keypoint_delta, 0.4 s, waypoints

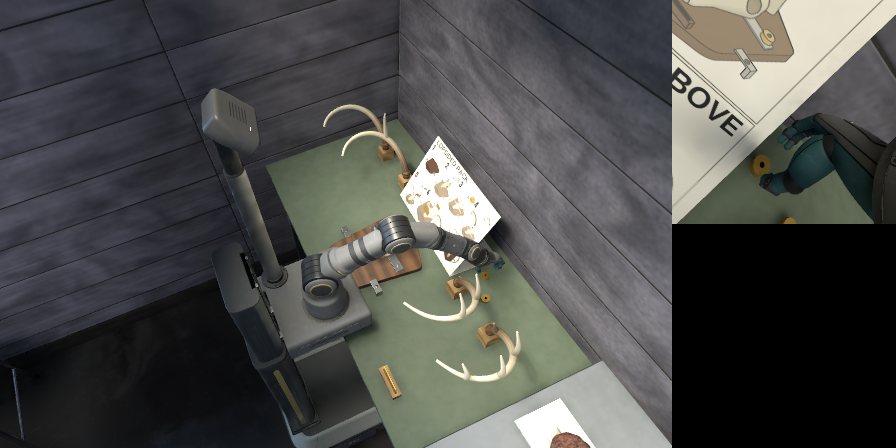R 389 1402 855, 0 100 0, 96 0 27, 46, tips 13 10 104, 20 68 105, 5 69 105. Base. Camera 1460, -7 79 61, 100 9 0

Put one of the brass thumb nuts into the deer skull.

R501545500496499499505500501t500500500i500500500m500500500 B500500500
